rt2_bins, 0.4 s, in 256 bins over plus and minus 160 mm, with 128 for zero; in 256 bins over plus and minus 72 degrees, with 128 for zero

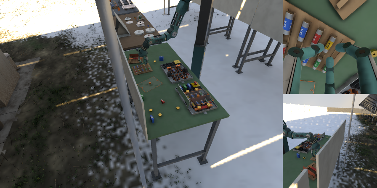R 401 336 905, 0 0 -100, -79 -62 1, 30, tips 0 -23 153, 20 12 152, -20 12 152. Base. Camera -262 1710 1890, 35 -64 -69, -91 -40 -9

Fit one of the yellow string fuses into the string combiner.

0 128 127 124 128 128 128 204 128 128 128 128 128 128 128 128 128 128 128 128
